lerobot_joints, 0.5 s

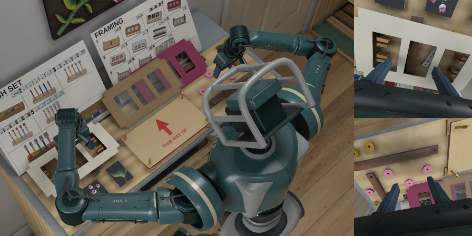R joints 67 69 -58 123 -98 95 -130, 404 -284 133, 18 4 -98, -2 100 4, 61. L joints 88 53 -92 89 -92 84 -145, 514 306 74, 4 -1 -100, 1 100 -1, 87. Torso joints 384. Base. Camera -326 666 1588, 39 -39 -83, -67 -74 3
{"right_j1.pos": 66.9, "right_j2.pos": 68.5, "right_j3.pos": -57.6, "right_j4.pos": 123.3, "right_j5.pos": -97.8, "right_j6.pos": 95.1, "right_j7.pos": -129.8, "right_grip.pos": 56, "left_j1.pos": 87.8, "left_j2.pos": 53.3, "left_j3.pos": -91.7, "left_j4.pos": 88.9, "left_j5.pos": -92.2, "left_j6.pos": 84.4, "left_j7.pos": -144.7, "left_grip.pos": 79, "t1.pos": 384.2, "forward.pos": 0.0, "left.pos": 0.0, "turn_left.pos": 0.0}

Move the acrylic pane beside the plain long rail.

{"right_j1.pos": 64.6, "right_j2.pos": 52.2, "right_j3.pos": -62.6, "right_j4.pos": 112.2, "right_j5.pos": -115.6, "right_j6.pos": 85.5, "right_j7.pos": -126.9, "right_grip.pos": 56, "left_j1.pos": 86.5, "left_j2.pos": 45.2, "left_j3.pos": -90.2, "left_j4.pos": 98.2, "left_j5.pos": -102.5, "left_j6.pos": 76.0, "left_j7.pos": -126.6, "left_grip.pos": 56, "t1.pos": 383.8, "forward.pos": -0.2, "left.pos": -0.1, "turn_left.pos": 0.0}
